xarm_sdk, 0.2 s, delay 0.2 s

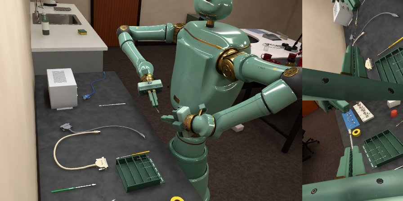R 320 104 260, 7 91 -41, 97 -15 -17, 3. L 340 247 279, 36 -86 -37, -32 26 -91, 0. Camera 760 968 816, -38 -79 -49, -92 37 11
right.set_servo_cartesian([320.2, 103.6, 260.1, -157.2, -63.3, 60.5])
right.set_gripper_position(23)
left.set_servo_cartesian([340.1, 246.6, 279.4, -111.9, -10.2, -153.0])
left.set_gripper_position(0)

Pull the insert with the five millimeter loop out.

right.set_servo_cartesian([341.7, 100.6, 235.1, -158.7, -61.1, 51.7])
right.set_gripper_position(0)
left.set_servo_cartesian([341.4, 247.9, 267.5, -110.1, -16.1, -145.6])
